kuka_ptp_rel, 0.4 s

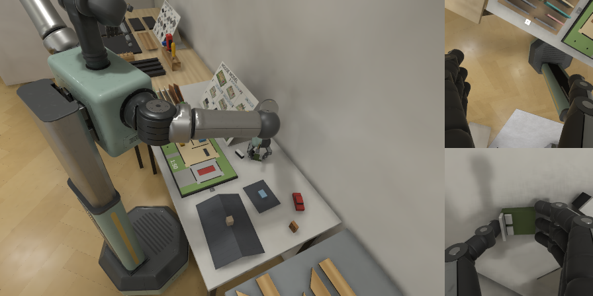R joints 80 38 -108 70 -65 -1 7, 590 -317 6, 1 -3 -100, -46 89 -3, 41, tips 0 -31 145, 23 28 147, 0 29 147, -23 28 147. L joints 9 136 3 122 -72 45 -143, 363 426 426, 0 0 -100, 0 -100 0, 126, tips 0 76 145, 23 -74 147, 0 -74 147, -23 -74 147. Torso joints 804. Base. Camera -227 -714 995, 53 42 -73, 67 -74 7

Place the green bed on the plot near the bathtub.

R: PTP_REL {A1 -0.35, A2 -0.28, A3 -0.09, A4 -0.65, A5 0.35, A6 0.08, A7 -0.30}
R: GRIP(24.6)
R: SET_thumb({thumb_x 0.0, thumb_y 7.9, thumb_z -3.7})
R: SET_index({index_x 0.0, index_y -1.8, index_z -2.1})
R: SET_middle({middle_x 0.0, middle_y -1.5, middle_z -1.8})
R: SET_ring({ring_x 0.0, ring_y -0.5, ring_z -1.8})
L: PTP_REL {A1 -0.12, A2 0.03, A3 0.06, A4 -0.06, A5 0.03, A6 0.01, A7 0.02}
